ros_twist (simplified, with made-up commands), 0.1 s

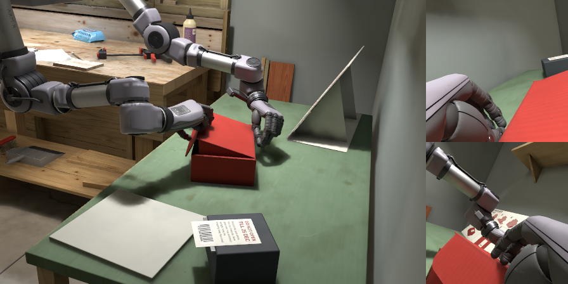R 494 -34 104, 18 64 -74, 52 58 63, 51, tips 15 14 125, 23 80 126, 5 80 126, -11 39 66, -27 38 60. L 656 50 57, 5 -58 -81, -75 52 -41, 0, tips 17 -47 121, 22 -60 125, 5 -46 124, -11 -40 62, -27 -38 56. Base. Camera 841 -1028 515, -26 88 -39, 95 31 5

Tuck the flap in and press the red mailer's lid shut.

right_twist: {linear: {x: 0.005, y: 0.000, z: -0.068}, angular: {x: 0.00, y: 0.00, z: 0.00}}
right_gripper: {position: 0.050}
right_thumb: {thumb_x: 0.000, thumb_y: 0.000, thumb_z: 0.000}
right_index: {index_x: 0.000, index_y: 0.000, index_z: 0.000}
right_middle: {middle_x: 0.000, middle_y: 0.000, middle_z: 0.000}
right_ring: {ring_x: 0.002, ring_y: 0.013, ring_z: -0.004}
right_little: {little_x: 0.000, little_y: 0.000, little_z: 0.000}
left_twist: {linear: {x: 0.000, y: 0.000, z: 0.000}, angular: {x: 0.00, y: 0.00, z: 0.00}}
left_gripper: {position: 0.000}
left_thumb: {thumb_x: 0.000, thumb_y: 0.000, thumb_z: 0.000}
left_index: {index_x: 0.000, index_y: 0.000, index_z: 0.000}
left_middle: {middle_x: 0.000, middle_y: 0.000, middle_z: 0.000}
left_ring: {ring_x: 0.000, ring_y: 0.000, ring_z: 0.000}
left_little: {little_x: 0.000, little_y: 0.000, little_z: 0.000}
cmd_vel: {linear: {x: 0.000, y: 0.000}, angular: {z: 0.00}}
